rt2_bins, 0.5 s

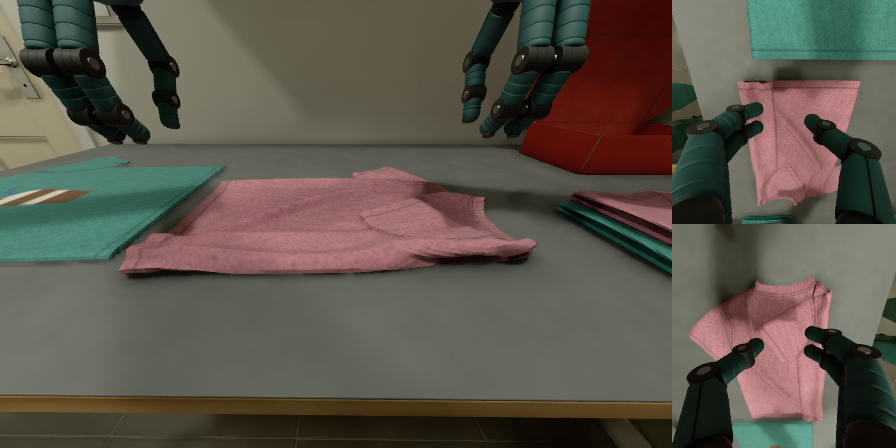R 447 -156 138, 5 0 -100, -100 2 -5, 45, tips 0 -31 145, 12 31 147, -12 30 147. L 434 188 134, 4 0 -100, 100 -1 4, 45, tips 0 32 145, 12 -31 147, -12 -31 147. Base. Head 0 31. Camera 189 0 161, 85 0 -52, 0 -100 0

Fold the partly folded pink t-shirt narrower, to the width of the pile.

0 175 149 138 128 137 128 165 128 128 128 128 128 128 128 128 128 177 127 138 128 135 128 163 128 128 128 128 128 128 128 128 128 128 128 128 128 128
